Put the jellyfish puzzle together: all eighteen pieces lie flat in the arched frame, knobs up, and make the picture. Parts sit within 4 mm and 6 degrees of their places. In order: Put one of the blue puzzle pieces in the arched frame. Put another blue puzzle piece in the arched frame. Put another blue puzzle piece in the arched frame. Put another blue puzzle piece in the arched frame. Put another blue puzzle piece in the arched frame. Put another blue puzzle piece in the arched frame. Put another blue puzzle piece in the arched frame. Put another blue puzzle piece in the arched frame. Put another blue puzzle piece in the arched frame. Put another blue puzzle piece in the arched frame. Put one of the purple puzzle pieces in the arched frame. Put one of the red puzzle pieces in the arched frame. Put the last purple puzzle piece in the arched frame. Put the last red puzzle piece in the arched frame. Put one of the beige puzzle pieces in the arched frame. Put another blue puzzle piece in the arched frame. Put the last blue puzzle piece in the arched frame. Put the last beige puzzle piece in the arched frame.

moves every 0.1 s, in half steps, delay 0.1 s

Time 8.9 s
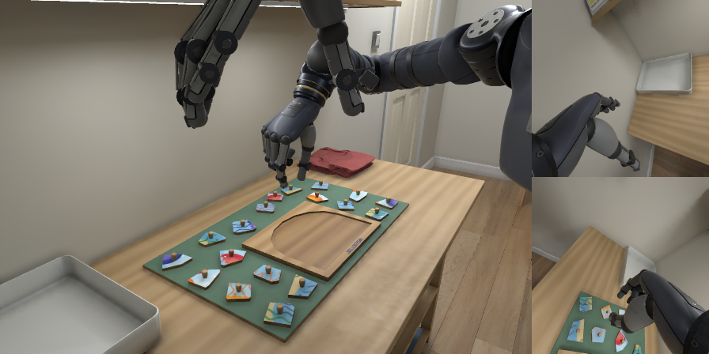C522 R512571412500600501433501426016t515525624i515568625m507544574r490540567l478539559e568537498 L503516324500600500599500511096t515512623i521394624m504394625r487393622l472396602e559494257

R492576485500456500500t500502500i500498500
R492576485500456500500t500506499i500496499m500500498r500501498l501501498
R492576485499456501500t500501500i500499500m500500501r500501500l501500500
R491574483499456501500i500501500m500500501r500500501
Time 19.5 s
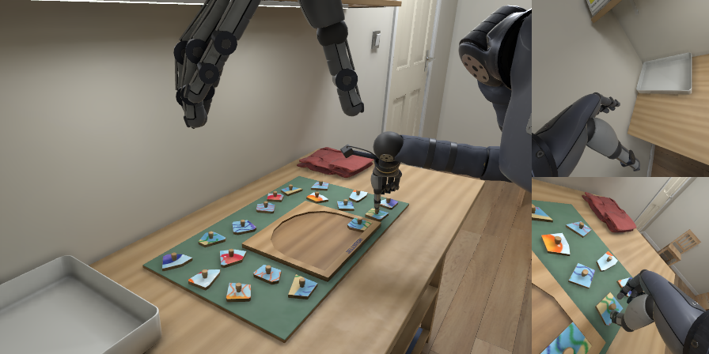C522 R580623505500600500531500595013t515527625i515566626m506543574r490540566l479539560e648577452 L503516324500600500599500511096t515512623i521394624m504394625r487393622l472396602e559495257

hold
hold
hold
R501512499e506492511
R503524500t500501500i500499500e509484519
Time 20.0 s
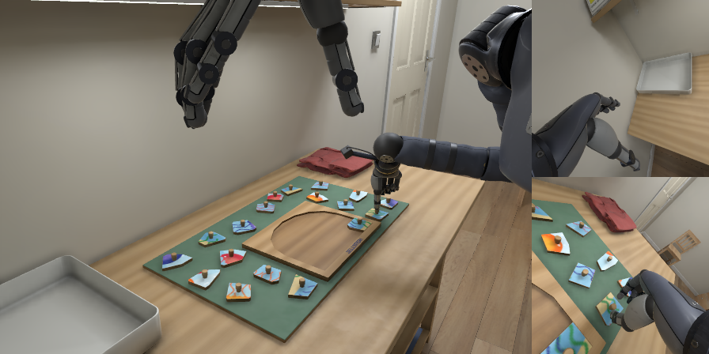C522 R580625505500600500531500595013t515527625i515566626m506543574r490540566l479539560e649577453 L503516324500600500599500511096t515512623i521394624m504394625r487393622l472396602e559495257

R503524500e506488514
R500516500t500505500i500496500e502496504
R500508500t500505500i500495500
R500504500t500505500i500494500
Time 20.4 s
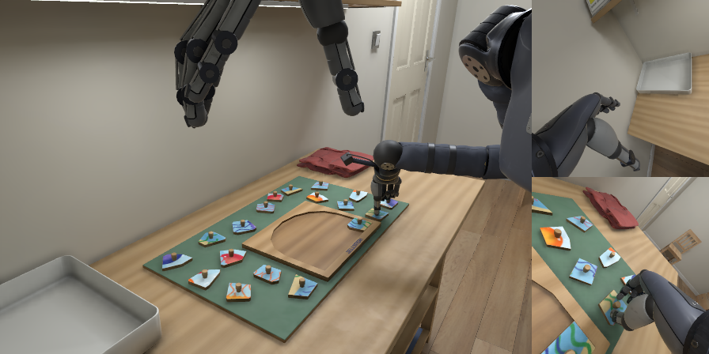C522 R580628505500600500531500595007t515531625i516563626m506543574r490540566l479539560e649575454 L503516324500600500599500511096t515512623i521394624m504394625r487393622l472396602e559494257

Rt500505500i500494500
Rt500505500i501494500
Rt500503500i500497500
Rt501504498i501495498m500500499r500500499l500500499
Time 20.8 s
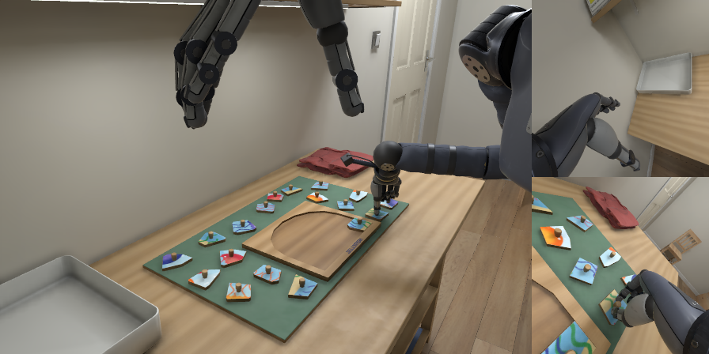C522 R580629505500600500531500595002t515534625i516559626m506543574r490540566l479539560e649575454 L503516324500600500599500511096t515512623i521394624m504394625r487393622l472396602e559494257

R500498500t501506497i501493497m500500497r500500497l500500497
R500488500t500508498i501492498
R499474499t500508498m500500497r500500497l501500497
R495466493500492500500m500500497r500500497l501501497
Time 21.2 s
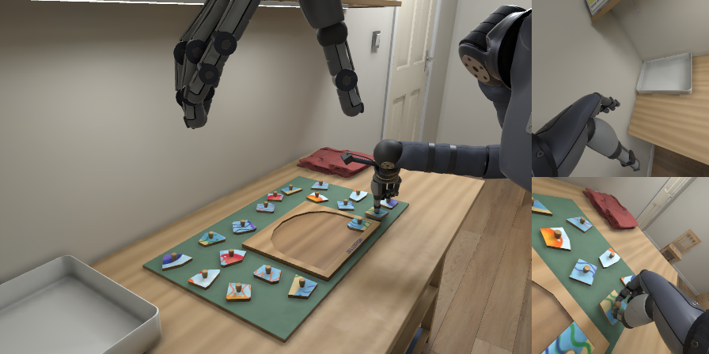C522 R580626505500600500531500595001t515535624i516558626m506543571r491540563l479539557e649575454 L503516324500600500599500511096t515512623i521394624m504394625r487393622l472396602e559494257

R490464488500482500500m500500497
R481466477500464500500e526468519
R472472466500448500500i501492497m500500497r499501498l500501499e535456524
R465478455500434500500
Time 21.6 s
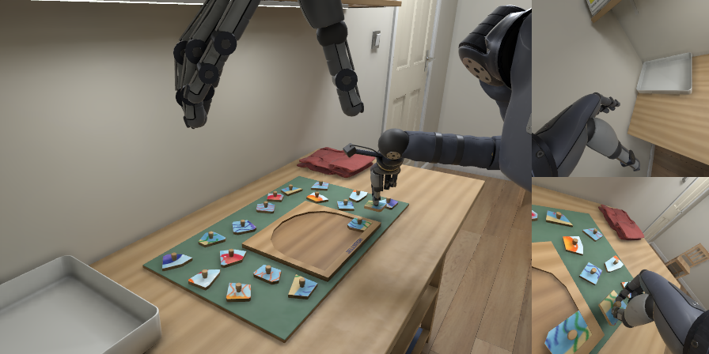C522 R576619500501600500506500600001t515535624i516558626m506544568r491540561l479540555e654569458 L503516324500600500599500511096t515512623i521394624m504394625r487393622l472396602e559494257

R461484448499424501500e534464501
R456492444497418500500e529482483
R456498444499416501500e520490478
R455500445499418501500e515496481
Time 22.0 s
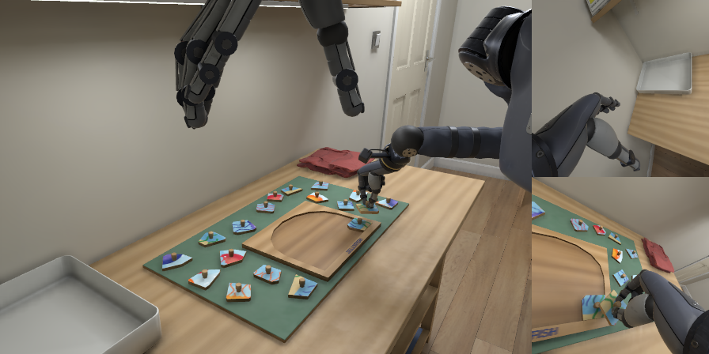C522 R567617488501600500448501585001t515535624i516558626m507544567r490541560l479541554e660563457 L503516324500600500599500511096t515512623i521394624m504394625r487393622l472396602e559495257

R457500447500418503500e508490500
R457500447500418503500e498488520
R457500447499418501500e489486542
R454500447499418501500e477484560
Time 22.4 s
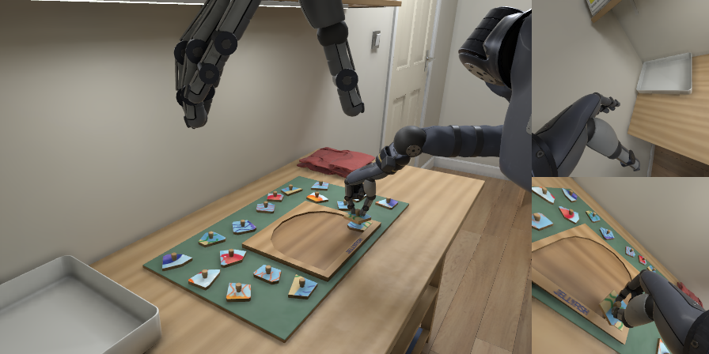C522 R558617476501600500408500539001t515535624i516558626m507544567r490541560l479541554e660561461 L503516324500600500599500511096t515512623i521394624m504394625r487393622l472396602e559495257

R454500447499418501500e465484571
R455500448499418501500e451486574
R454500447499416501500e436480588
R454500447499416501500e415464604
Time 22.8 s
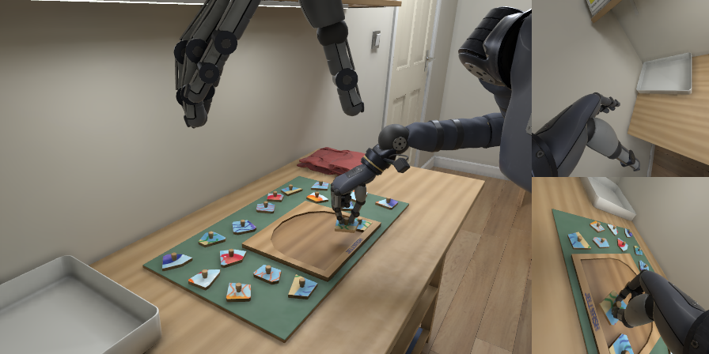C522 R548617464500600500402500478001t515535624i516558626m507544567r490541560l479541554e649558478 L503516324500600500599500511096t515512623i521394624m504394625r487393622l472396602e559495257

R455500445500418500500e396456605
R455500445499418499500e379458593 L500500500
R454500447497420500500
R457506452499426501500
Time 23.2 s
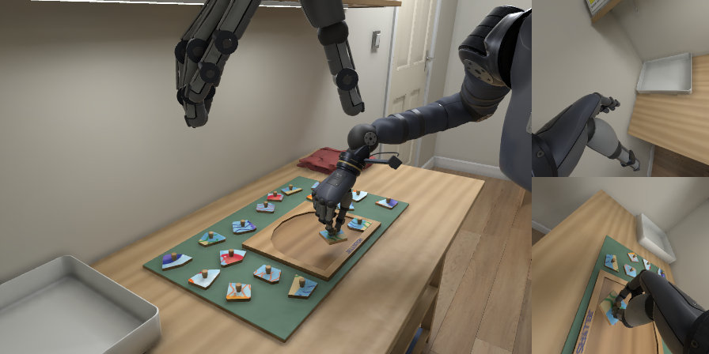C522 R538617452500600500433500425001t515535624i516558626m507544567r490541560l479541554e624549498 L503516324500600500599500511096t515512623i521394624m504394625r487393622l472396602e559494257

R464514459500436500500
R472518472500452500500t502507498r500501499l500500499
R481520480499466501500
R488520486497478500500
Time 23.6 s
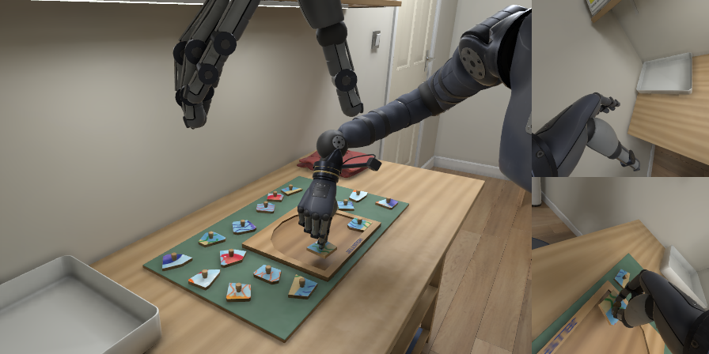C522 R532621445500600501466500406001t516534624i516558626m507544567r490542559l478541553e606550501 L503516324500600500599500511096t515512623i521394624m504394625r487393622l472396602e559494257

R494516492499488499500
R497510497500496500500
R499506501
hold
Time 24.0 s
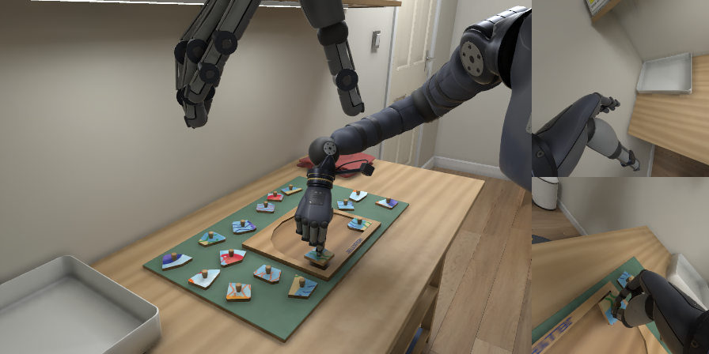C522 R531623444500600500471500404001t516534625i516558626m507544567r490542559l478541553e604553499 L503516324500600500599500511096t515512623i521394624m504394625r487393622l472396602e559494257

hold
hold
R500504497500494500500
R500508497500488500500
R500510497500490500500
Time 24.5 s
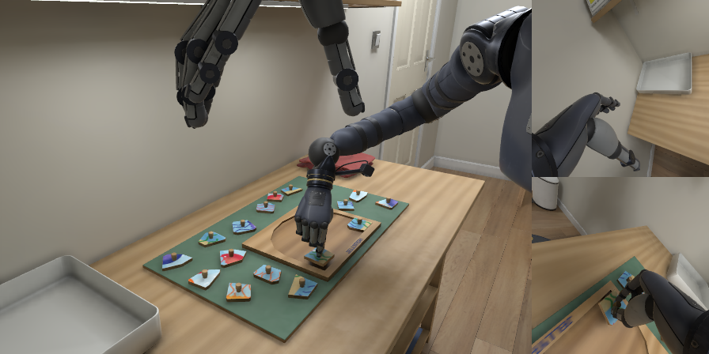C522 R531624444500600500474500403001t516534625i516558626m507544567r490542559l479541553e603554499 L503516324500600500599500511096t515512623i521394624m504394625r487393622l472396602e559494257

R499512499
R500512497
R501508496t500506499i501495499
R501506496t500502500i500498500
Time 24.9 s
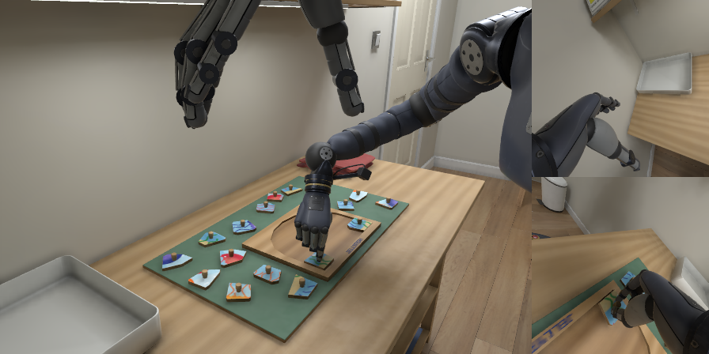C522 R531627443500600500477500403002t516534625i516558626m507544567r490542559l479541553e602556498 L503516324500600500599500511096t515512623i521394624m504394625r487393622l472396602e559494257

Rt500499500i500501500
R500502500t500499500i499503500
Rt500498499i499504499
Rt500496500i499505500
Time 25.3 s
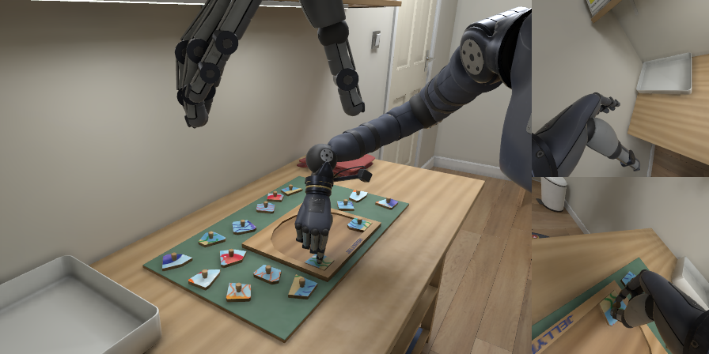C522 R531627443500600500477500403005t516532625i516559626m507544566r490542559l479541553e602556498 L503516324500600500599500511096t515512623i521394624m504394625r487393622l472396602e559494257

hold
Rt500499500i500503500m500500502r500500502l500500502
R500498500t500498500i500504500m500500505l500499504
R500488500
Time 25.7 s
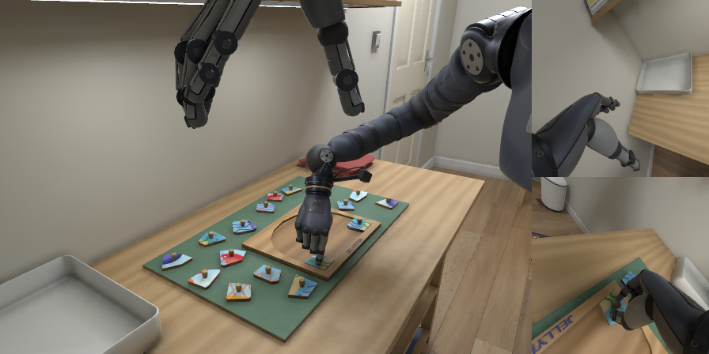C522 R531627443500600500477500403010t516529625i515563626m507544567r490542560l478541554e602556498 L503516324500600500599500511096t515512623i521394624m504394625r487393622l472396602e559494257

R500474497500498500500m500500505r500500502l501499504
R492466488500490500500m500500502
R483464474500478500500m500500502r500500502l500500502
R471474452500460500500m500500502r500500502l500500501e442542471
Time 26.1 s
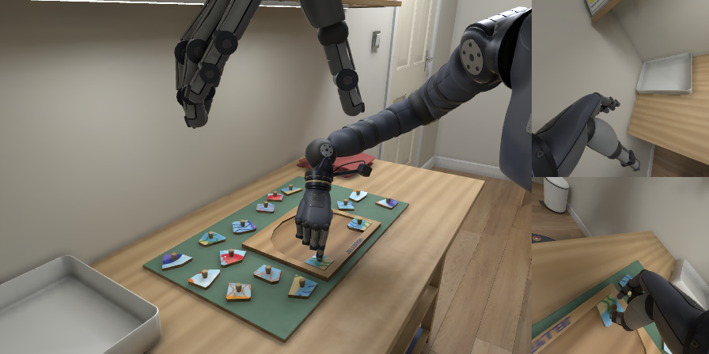C522 R530622441500600500483500401013t515527625i515567626m507543573r490542562l479539558e598555498 L503516324500600500599500511096t515512623i521394624m504394625r487393622l472396602e559494257

R459486432500444500500r500500502e416566447
R456502427500440500500
R460516434500446500500r500499501
R475518453500462500500r500499501
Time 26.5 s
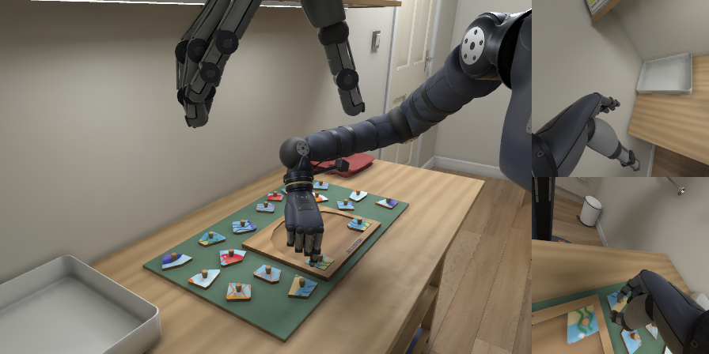C522 R522620427500600500523500403013t515527625i515567626m507543574r490542564l478539559e579568485 L503516324500600500599500511096t515512623i521394624m504394625r487393622l472396602e559494257

R488514475500480500500
R495510493500492500500r500499501
R499508499
hold
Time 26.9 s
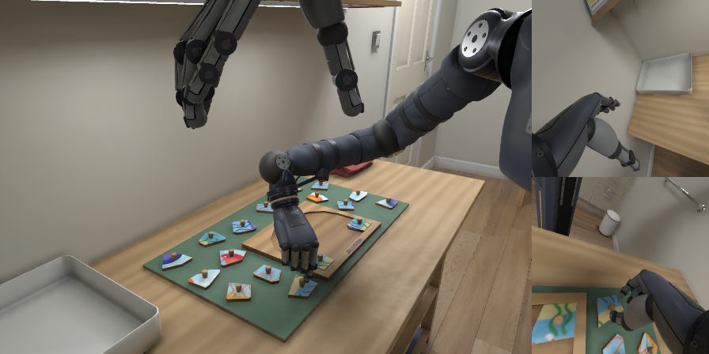C522 R519623422500600500537500407013t515527625i515567626m507543574r490540566l478539559e575570481 L503516324500600500599500511096t515512623i521394624m504394625r487393622l472396602e559494257

hold
hold
hold
R501512501i500499500
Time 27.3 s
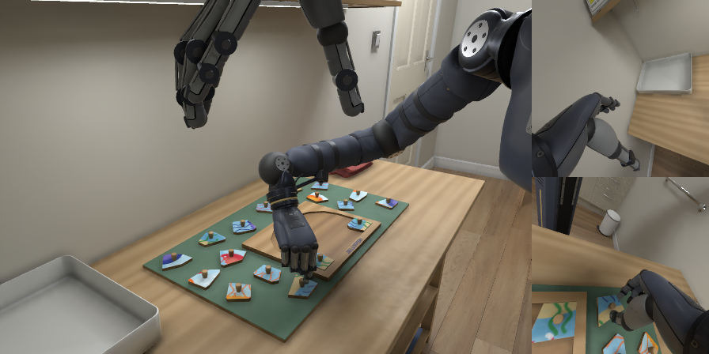C522 R519624422500600500536500407013t515527625i515567626m507543574r490540566l479539559e575570481 L503516324500600500599500511096t515512623i521394624m504394625r487393622l472396602e559494257

R503522500t500501500i500498500
R501522499
R500516500t499506500i500495500
R500510500t499506500i500493500
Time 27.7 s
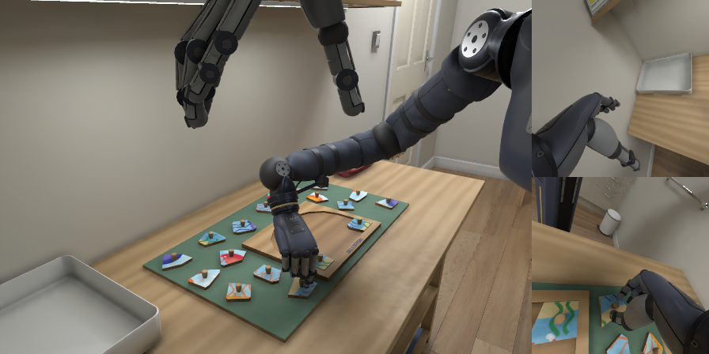C522 R519628422500600500536500407011t516528625i515565626m507543574r490540566l479539559e575571480 L503516324500600500599500511096t515512623i521394624m504394625r487393622l472396602e559494257

Rt500506500i501493500
Rt500506500i501493500
Rt500506500i500496500
Rt501505498i501494498m500500499
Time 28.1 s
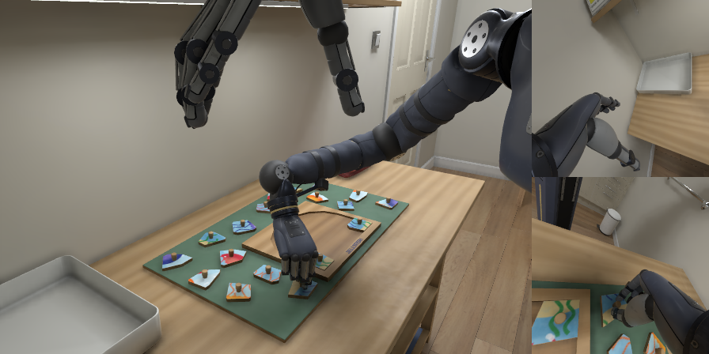C522 R519628422500600500536500407002t515534625i516559627m507543574r490540566l479539559e575571480 L503516324500600500599500511096t515512623i521394624m504394625r487393622l472396602e559494257

Rt501507497i501492497m500500497r500500497l500500498
R500500500t501506497l501500497
R501488499i501493498m500500497r500500497
R503474500500502500500i501494498m500500497r500500497l501501498
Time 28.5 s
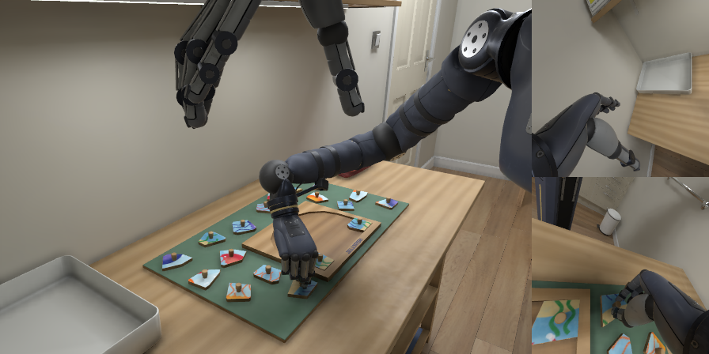C522 R519628422500600500536500407002t515534625i516558626m507543572r490540563l479539557e575571480 L503516324500600500599500511096t515512623i521394624m504394625r487393622l472396602e559494257

R503466506500508500500m500500497l500500498
R507464510500518500500
R512466519500536500500m500500497r500501498l500501498
R518472528500552500500
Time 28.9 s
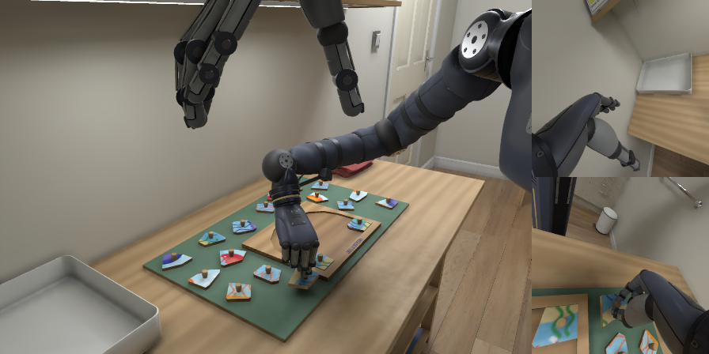C522 R521621424500600500526500404002t515534624i516558626m507544569r490540561l479540555e580567486 L503516324500600500599500511096t515512623i521394624m504394625r487393622l472396602e559494257

R526478534500568500500
R529484540499578501500
R529492543499580501500e598456541
R530498541500580500500e599470523
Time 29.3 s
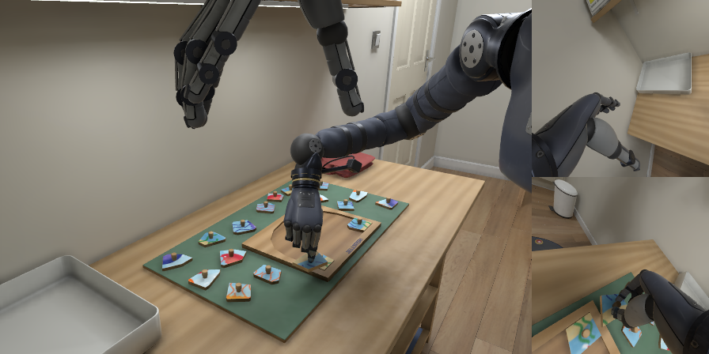C522 R526617432500600500474500404002t515534624i516558626m507544567r490541559l479541554e599558496 L503516324500600500599500511096t515512623i521394624m504394625r487393622l472396602e559495257

R529500540500582500500e603488500
R529502540500582500500e611514474
R530502541500582500500e615540445
R532502543501582499500e613556419
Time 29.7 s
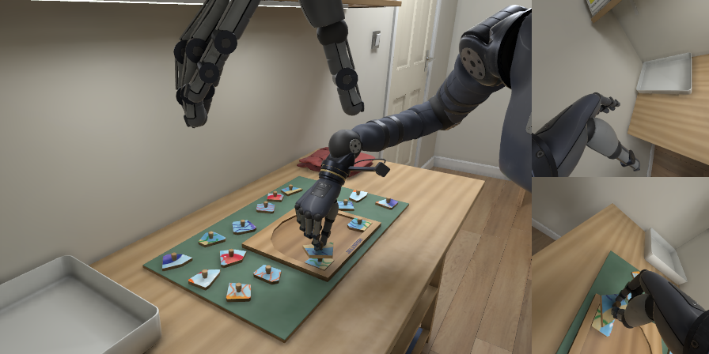C522 R532616441500600499423499436002t515534624i516558626m507544567r490541559l479541554e623560492 L503516324500600500599500511096t515512623i521394624m504394625r487393622l472396602e559495257

R532502545501584499500
R530502544501584499500
R529504540501582499500
R529504540501582499500
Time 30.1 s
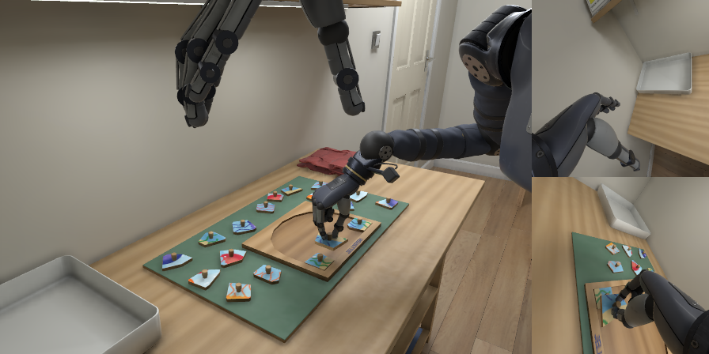C522 R539616450499600499400499494002t515534624i516558626m507544567r490541559l479541554e642572468 L503516324500600500599500511096t515512623i521394624m504394625r487393622l472396602e559494257

R530504538501584499500e526548380
R530504538500584497500e509530425
R530502538500582497500e496516469
R529504540500582497500e485516484
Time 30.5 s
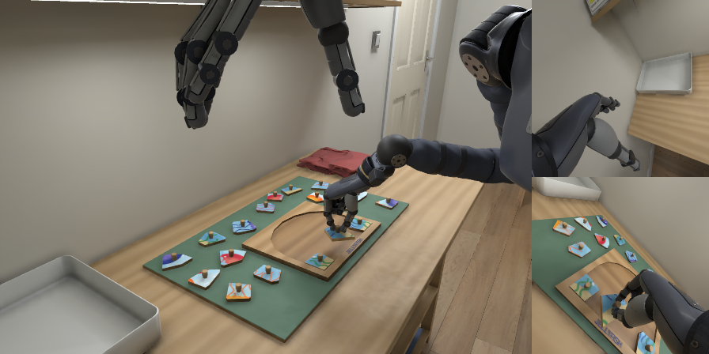C522 R545616460499600500416499554002t515534624i516558626m507544567r490541559l479541554e646578452 L503516324500600500599500511096t515512623i521394624m504394625r487393622l472396602e559494257

R529504540500584497500e474520495
R527504538500582497500e465522503
R526510534500574497500e462524495
R522518529500564497500e466524490
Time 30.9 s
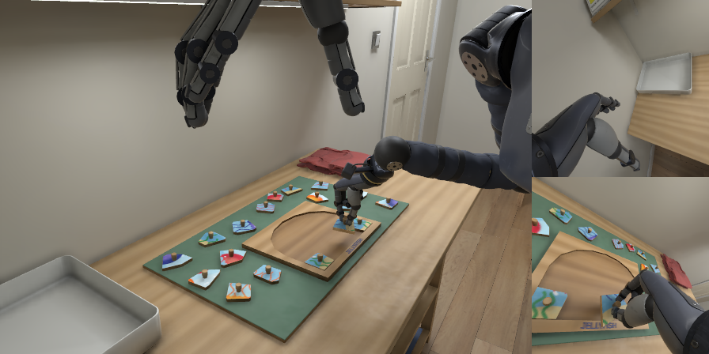C522 R551616469499600500461500592002t515534624i516558626m507544567r490541559l479541554e641582451 L503516324500600500599500511096t515512623i521394624m504394625r487393622l472396602e559494257

R516524521500550497500e472516498
R512526514500536497500e478512494
R506522508500522497500e487510491
R503518503499510499500e494508492
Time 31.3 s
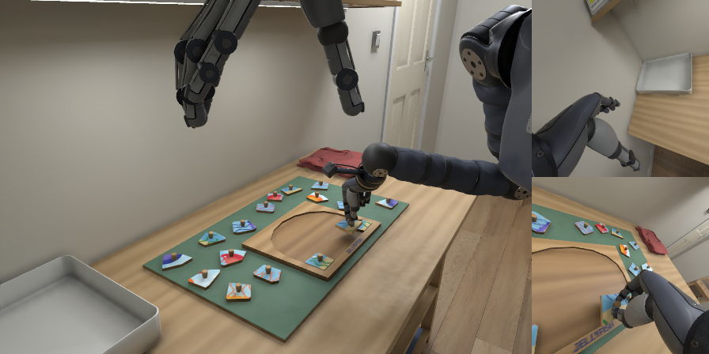C522 R555621474500600500495500600002t515534624i516558626m507544567r490541559l479541554e636585450 L503516324500600500599500511096t515512623i521394624m504394625r487393622l472396602e559494257

R501512501500504500500
R500508500
hold
hold
